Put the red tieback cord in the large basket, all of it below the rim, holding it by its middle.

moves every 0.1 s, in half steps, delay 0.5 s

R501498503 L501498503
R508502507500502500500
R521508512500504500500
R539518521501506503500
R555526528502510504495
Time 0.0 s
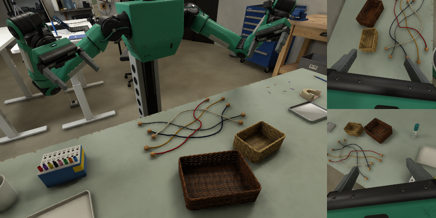C534 R435556370570561464449508414110e355590439 L592563421455567441458542580110e619588523

R570534535501512505500
R580538541501514505500
R584540543502514504500
R585542544502514504496e505464464
R585542541502514504500e518464450
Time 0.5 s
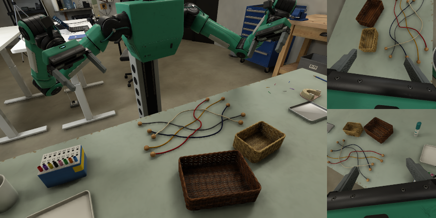C534 R443560373568563462445508417105e355590439 L592563421455567441458542580110e619588523

R585542541502516504500e547486437
R584542543502516504500e580526433
R585540541501514505495e609558435
R586542543501514505500
R588542544502516504500
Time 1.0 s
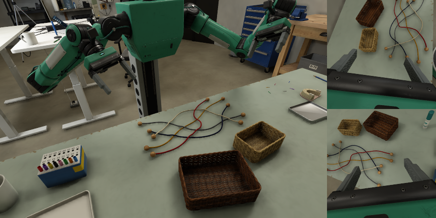C534 R465572383559567455434507425101e356582431 L593563421455567441458542580110e619588523

R586540543502516504500e626544457
R585542541503514507494e615520459
R584546539503514507500e606500459
R583548536504516505494e599486459
R582552530504516505500e594476461
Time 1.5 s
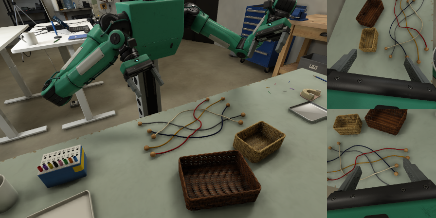C534 R489584394548571448424505436096e384596416 L593563421455567441458542580110e619588523

R581558528504514505494e590472467
R575560519502514504500e582470472
R562556509502512504497e569470478
R546546502502508504500e547472484
R529534499503504502500e529472487
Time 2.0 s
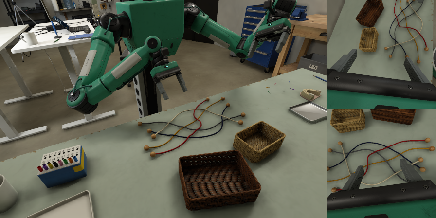C534 R512596403537574444415502448084e413595404 L593563421455567441458542580110e619588523

R514520499502502501500e513478489
hold
hold
R497498501
hold
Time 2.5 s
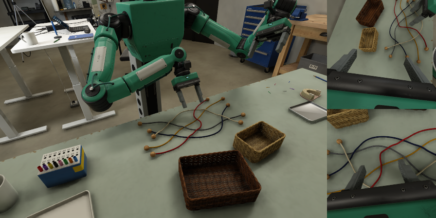C534 R527610405528576442410500457075e429587399 L593563421455567441458542580110e619588523

hold
hold
R496496502
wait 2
R498500499500500500460
R502506492500500500460e500486493
R507514485500500500461e500474488
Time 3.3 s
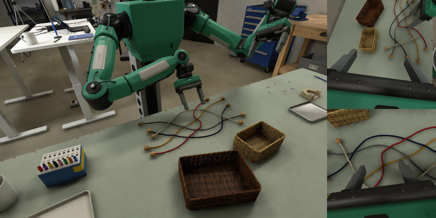C534 R528611404528577442410500457075e429586398 L593563421455567441458542580110e619588523

R511518478e499480490
R512522477
R512522477
R511522478501498498500
R510524480
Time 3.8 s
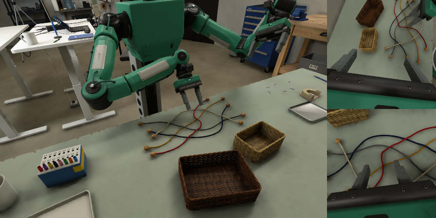C534 R528612403528576442410500457033e429583397 L593563421455567441458542580110e619588523

R508524484
R507524488
R505522491
R502520492
R500516496
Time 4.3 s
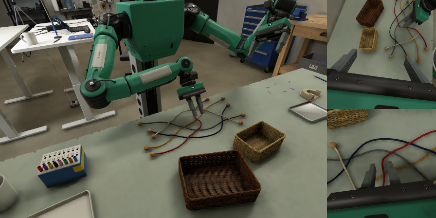C534 R532619397528577442410500456026e429584397 L593563421455567441458542580110e619588523

hold
hold
R499498502
hold
R499498502500500500474
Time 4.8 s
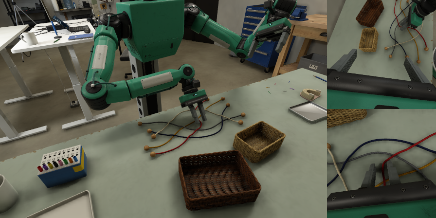C534 R533625394528577442410500456026e429586398 L593563421455567441458542580110e619588523

hold
hold
hold
R497496501
R497484501
R499466502498498499500
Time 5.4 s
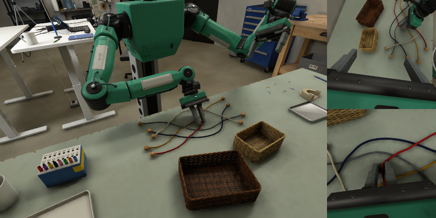C534 R534626394528577442410500456004e429586398 L593563421455567441458542580110e619588523

R500448500498496499500
R500436500500494500500
R497432501500494500500e502462485
R497430501500492500500
R499428502500490500500
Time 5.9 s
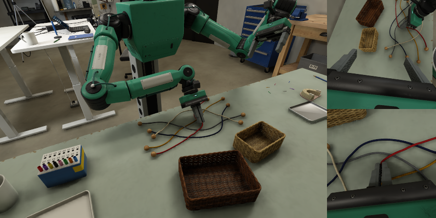C534 R534622394529576442410500455004e429585397 L593563421455567441458542580110e619588523

R499426502500490500500
R499424502500490500500
R500422500500488500500
R500422500500488500500
R499418502498488499500
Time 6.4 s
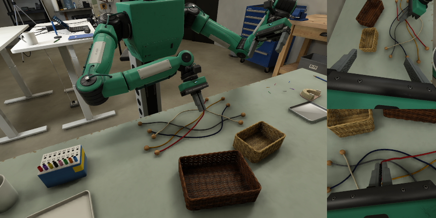C534 R534605394533576444414500449004e428576394 L593563421455567441458542580110e619588523

R499416502498488499500
R499416502500488500500e499454490
R500414500500488500500e499450490
R499412502500488500500
R499408502500486500500
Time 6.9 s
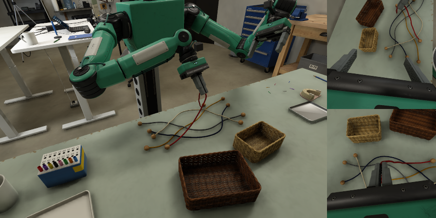C534 R534584394539576448420500440004e428566391 L593563421455567441458542580110e619588523

R499406502500486500500
R499404502498486499500
R499404502498486499500
R499410502498486499500
R499418502501488498500
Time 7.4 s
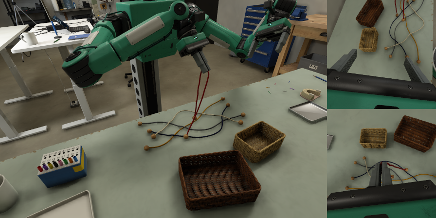C534 R534561394545576453427500431004e428553389 L593563421455567441458542580110e619588523

R499440502501492498500
R499460502500496500500
R499480502
R499492502498498499500
hold
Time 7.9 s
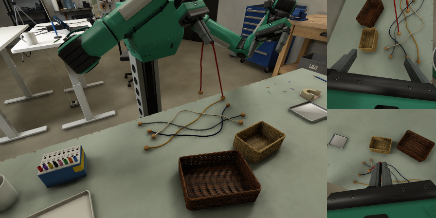C534 R534537394551576459436500423004e430541388 L593563421455567441458542580110e619588523

R497498501500500500500
hold
hold
hold
hold
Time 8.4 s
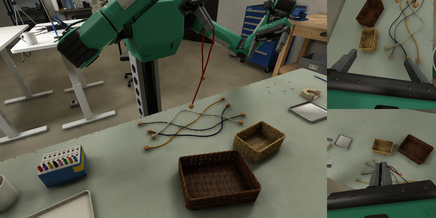C534 R534532394552575459439500421004e431539388 L593563421455567441458542580110e619588523

hold
hold
hold
hold
hold
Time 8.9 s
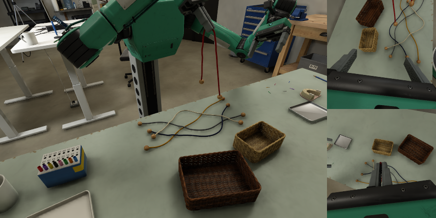C534 R534532394552576460438500421004e431538388 L593563421455567441458542580110e619588523

hold
hold
hold
hold
hold
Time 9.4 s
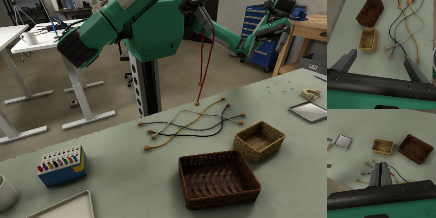C534 R534532394552576460438500421004e431538388 L593563421455567441458542580110e619588523

hold
hold
hold
hold
hold
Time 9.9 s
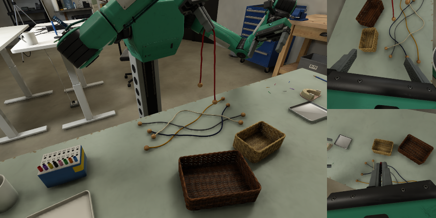C534 R534532394552576460438500421004e431538388 L593563421455567441458542580110e619588523

hold
hold
hold
hold
hold
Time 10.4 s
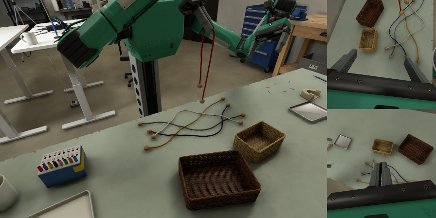C534 R534532394552576460438500421004e431538388 L593563421455567441458542580110e619588523

hold
hold
hold
hold
hold
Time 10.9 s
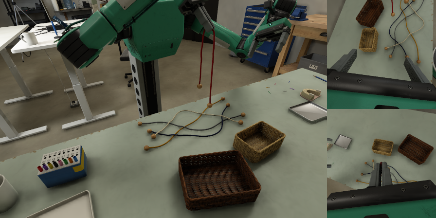C534 R534532394552576460438500421004e431538388 L593563421455567441458542580110e619588523

hold
hold
hold
hold
hold
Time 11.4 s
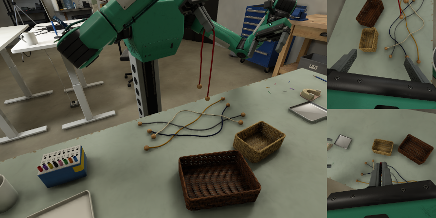C534 R534532394552576460438500421004e431538388 L593563421455567441458542580110e619588523

hold
hold
hold
hold
hold
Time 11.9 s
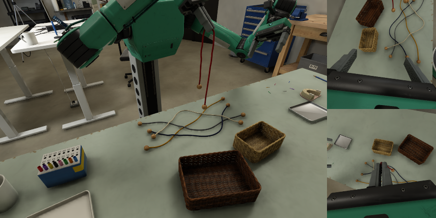C534 R534532394552576460438500421004e431538388 L593563421455567441458542580110e619588523

hold
hold
hold
hold
hold
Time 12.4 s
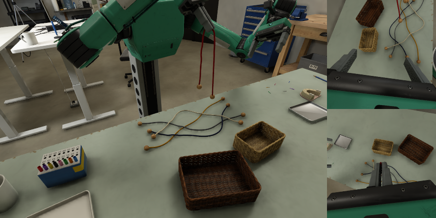C534 R534532394552576460438500421004e431538388 L593563421455567441458542580110e619588523

hold
hold
hold
hold
hold
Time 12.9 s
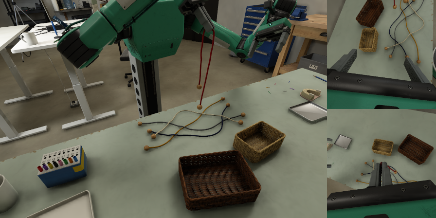C534 R534532394552576460438500421004e431538388 L593563421455567441458542580110e619588523

hold
hold
hold
hold
hold
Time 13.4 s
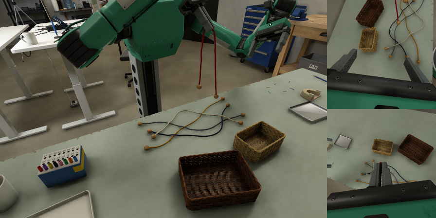C534 R534532394552576460438500421004e431538388 L593563421455567441458542580110e619588523

hold
hold
hold
hold
hold
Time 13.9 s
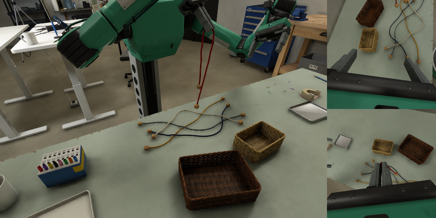C534 R534532394552576460438500421004e431538388 L593563421455567441458542580110e619588523

hold
hold
hold
hold
hold
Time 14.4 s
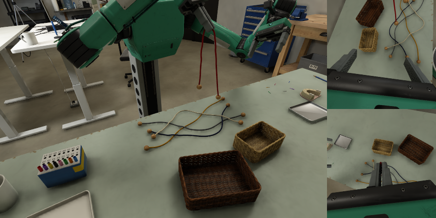C534 R534532394552576460438500421004e431538388 L593563421455567441458542580110e619588523

hold
hold
hold
hold
hold
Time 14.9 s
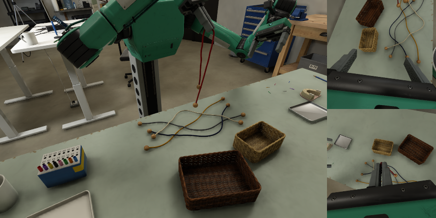C534 R534532394552576460438500421004e431538388 L593563421455567441458542580110e619588523

hold
hold
hold
hold
hold
